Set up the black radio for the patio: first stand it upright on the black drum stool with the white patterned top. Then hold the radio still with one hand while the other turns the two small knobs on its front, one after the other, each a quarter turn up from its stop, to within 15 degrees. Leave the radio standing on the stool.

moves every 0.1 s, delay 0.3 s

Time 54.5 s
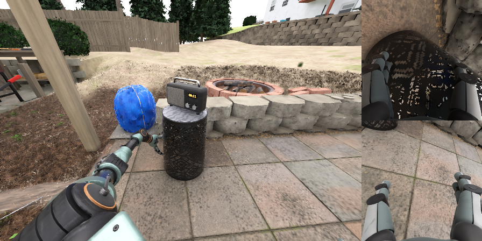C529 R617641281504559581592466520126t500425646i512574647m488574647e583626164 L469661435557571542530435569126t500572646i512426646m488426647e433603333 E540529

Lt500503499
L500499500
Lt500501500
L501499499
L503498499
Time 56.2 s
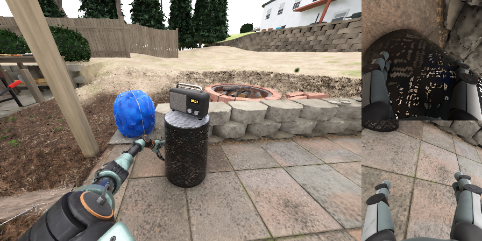C528 R618641281504559581592466520126t500425646i512574647m488574647e584626164 L476662433557571541530435570126t500577645i512426646m488425646e434605332 E540528

L520498493502507501500m500503502
L520498493t500495502
L521499493501507501500m500504502
L521499492501507501500
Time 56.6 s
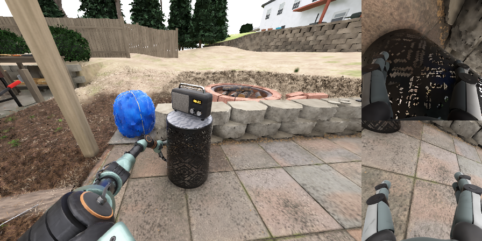C528 R617641281504559581592466520126t500425646i512574647m488574647e584626164 L479662433558571540531435569126t500577645i512426646m488424645e436606331 E540528

L522499492502507501500t500494502
L522499492502507501500m500504502
L521499492502507501500m500505502
L521499492502507501500t500493503
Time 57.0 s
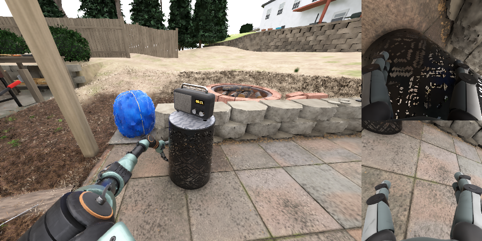C528 R617641281504559581592466521126t500425646i512574647m488574647e583626164 L483661432559571539533435569126t500577645i512426646m488425646e437606332 E540528

L519499492
L518499492502506501500m500505502
L516499493502506501500
L515499493t500492503m500506502
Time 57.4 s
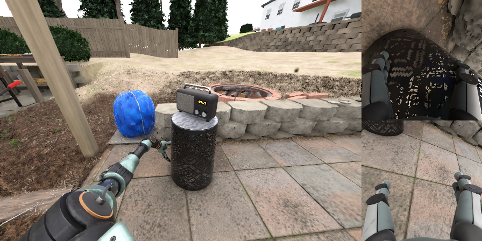C528 R617641281504559581592466520126t500425646i512574647m488574647e583626164 L488662431560571537535435568126t500577645i512426646m488425646e439607332 E540528

L512499494502506501500
hold
Lt500492503
Lt500492503
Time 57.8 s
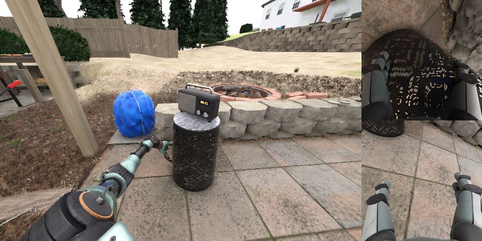C528 R617641281504559581592466521126t500425646i512574647m488574647e583626164 L490661430560571537535435567126t500576645i512426646m488425646e440608331 E540528

hold
L507500496
hold
hold
